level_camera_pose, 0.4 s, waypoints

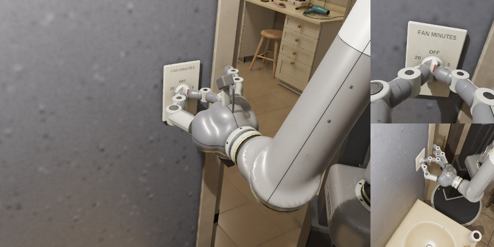R 23 309 647, -45 1 89, 89 -11 45, 4, tips 0 -14 175, 30 96 176, 0 13 177, -30 96 176. Camera 1560, 2 49 87, 100 -5 0
R506577412455501589589489545004t500500500i500500500m500500500r500500500

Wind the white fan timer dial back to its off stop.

R506577412455501589589490545008t500497500i500502499m500503500r500501500
